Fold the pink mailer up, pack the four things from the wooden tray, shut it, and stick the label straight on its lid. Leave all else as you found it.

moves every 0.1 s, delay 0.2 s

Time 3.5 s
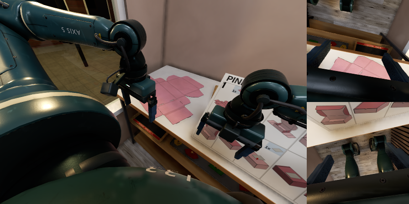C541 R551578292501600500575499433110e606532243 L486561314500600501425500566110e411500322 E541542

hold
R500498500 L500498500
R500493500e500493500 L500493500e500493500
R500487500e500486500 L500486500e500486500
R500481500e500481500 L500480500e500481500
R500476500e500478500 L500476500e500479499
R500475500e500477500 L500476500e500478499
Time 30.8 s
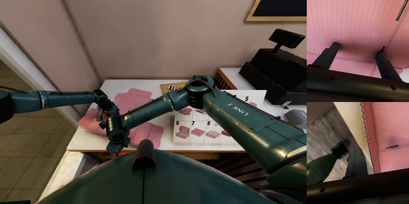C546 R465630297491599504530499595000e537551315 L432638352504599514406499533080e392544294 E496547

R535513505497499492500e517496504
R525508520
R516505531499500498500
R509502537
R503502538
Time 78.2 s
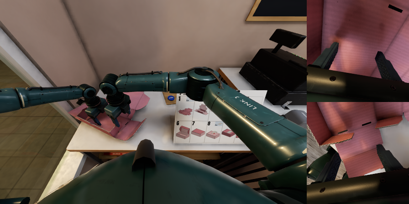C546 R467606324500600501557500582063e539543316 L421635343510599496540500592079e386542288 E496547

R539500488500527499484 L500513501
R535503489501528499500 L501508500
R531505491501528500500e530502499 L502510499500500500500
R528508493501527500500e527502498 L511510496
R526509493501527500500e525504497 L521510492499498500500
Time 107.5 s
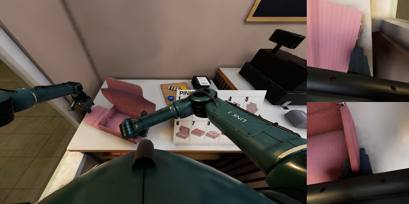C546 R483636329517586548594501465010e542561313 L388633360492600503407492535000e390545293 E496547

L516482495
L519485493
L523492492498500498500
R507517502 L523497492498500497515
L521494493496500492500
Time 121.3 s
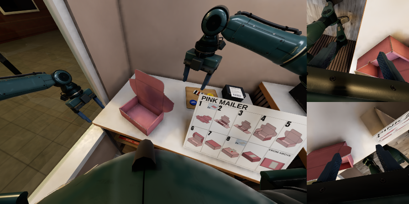C546 R544563341501600501569500428074e604527300 L423606333540591484536501593088e375533276 E496547

R512500495500505500500 B496493525
R511500495500505500500 B496493525
R512500494500505500500 B497493524
R513500494500505500500 B497493524
R512500494500505500500 B497492525
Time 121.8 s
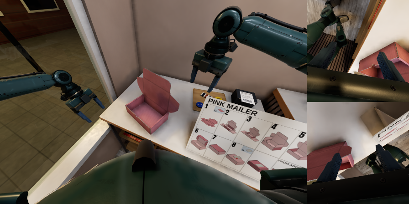C546 R550564338501600501563500422074e609527296 L423606333539591484536501593088e375533274 E496547

R512500493500505500500 B497492525
R512500494500505499500 B497493524
R511500494499505499500 L500500500 B496493523
R510499494499505500500 B496493523
R511499493500504500500 B497493523
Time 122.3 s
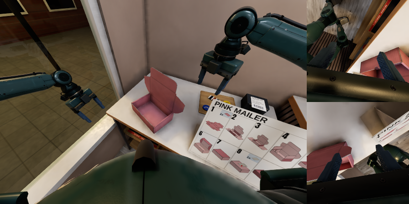C546 R556564335501600501555500417074e614528291 L423606333539591484536501593088e375533274 E496547

R511500493500504500500 B497494522
R510501494500504500500 B497494522
R509500494500504500500 B497494521
R508500494500504500500 B498494520
R508500494500504500500 B498494519
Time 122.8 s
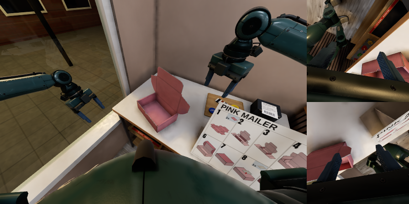C546 R562564331501600501548500412074e618528285 L423606333540591484536501593088e375533275 E496547

R508500494500504500500 B497494519
R508500494500504500500 B497495518
R508499493500503500500 B498495517
R507500494500503500500 B498495516
R506500496500503500500 B498496515
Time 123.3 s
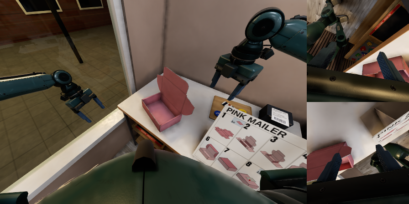C546 R566564328501600501542500409074e621529281 L423606333539591484536501593088e375533275 E496547

R506500495500503500500 B498496514
R505500495500503500500 B498496513
R505500496 B498496512
R505500496500502500500 B498497511
R504500496500502500500 B499497510
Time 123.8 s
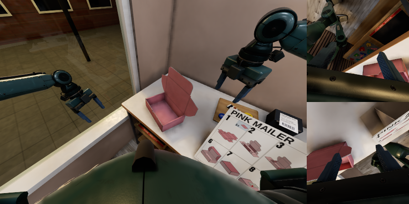C546 R570563325501600501537500407074e623529277 L423606333539591484536501593088e375533275 E496547

R503500496500502500500 B499497509
R503500497 B499498508
R503500498500501500500 B499498507
R502500498500501500500 B499499505
B499499504
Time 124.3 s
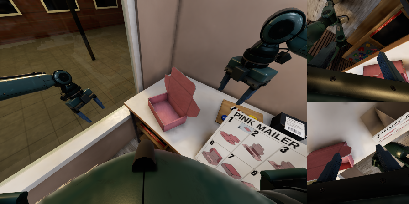C546 R571563323501600501534500406074e624529274 L423606333539591484536501593088e375533275 E496547

R501500499499501500500 B500499503
hold
hold
hold
R500500499
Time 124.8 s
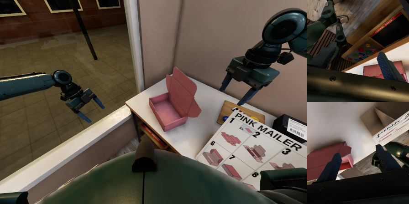C546 R572564322501600500532500405074e625530274 L423606333539591484536501593088e375533275 E496547

hold
hold
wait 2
Re501493497
Re501488496
Re500485496
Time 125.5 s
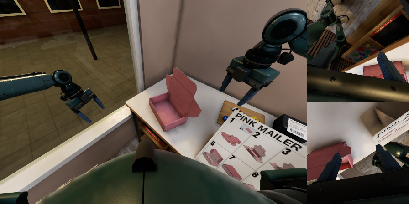C546 R572564322501600500533500405074e625528273 L423606333539591484536501593088e375533275 E496547

Re500486496
Re500488496
Re499488497
Re499488497
Re499487496
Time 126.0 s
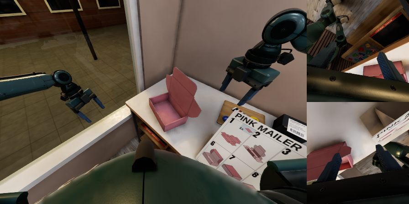C546 R572564322501600500532500405074e625521271 L423606333539591484536501593088e375533275 E496547

Re499487496
hold
hold
hold
R515503507501499498503
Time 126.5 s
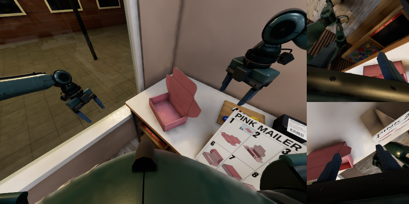C546 R572564322501600500532500405074e624517270 L423606333539591484536501593088e375533275 E496547

R531506515502498496500
R545509521502498494500
R554512526502497493500
R556519527503497493500e503508495
R552527525503497493500e503507495
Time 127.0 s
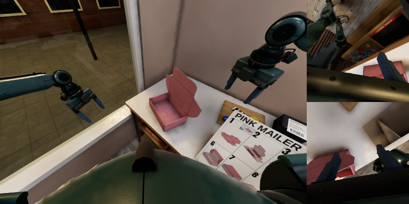C546 R587567329507600502535500406077e626521267 L423606333539591484536501593088e375533275 E496547

R541538519503498494500e502508498
R527548513502498496500
R516554508501499498500
R509557504
R505557503
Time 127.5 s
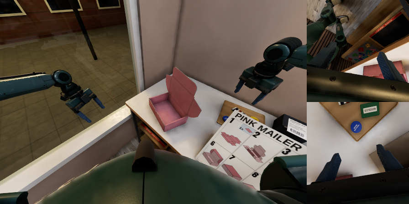C546 R609586340516598506539499408077e627525267 L423606333539591484536501593088e375533275 E496547

R504557502e497515511
R503549502e497516510
R503539502
R501522501
hold
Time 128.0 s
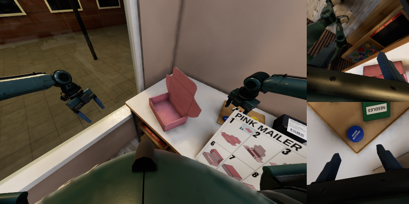C546 R612616341517598506539499408077e625532273 L423606333539591484536501593088e375533275 E496547

hold
hold
hold
hold
R501499499
hold
